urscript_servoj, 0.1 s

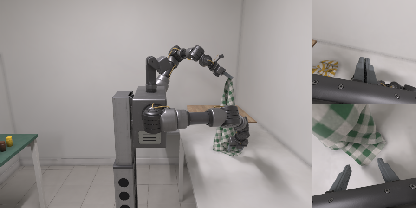R joints 92 -6 -123 62 -27 24 -96, 594 127 896, -1 54 -84, 100 1 0, 65. L joints 152 40 -116 117 -68 -7 -15, 579 280 1356, 85 0 -53, 0 -100 0, 2. Torso joints 750. Base. Camera 104 -1325 1609, -2 96 -26, 100 2 -1
servoj([1.6086, -0.1052, -2.1444, 1.0903, -0.4700, 0.4163, -1.6788]) # right
rq_move(105) # right
servoj([2.6565, 0.7024, -2.0210, 2.0428, -1.1872, -0.1252, -0.2682]) # left
rq_move(250) # left
set_torso([0.750])
set_base([0.000, 0.000, 0.0000])

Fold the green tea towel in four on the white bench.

servoj([1.5338, -0.1565, -2.1676, 0.9928, -0.4413, 0.4134, -1.7016]) # right
servoj([2.6568, 0.7016, -2.0205, 2.0434, -1.1874, -0.1251, -0.2670]) # left
rq_move(242) # left
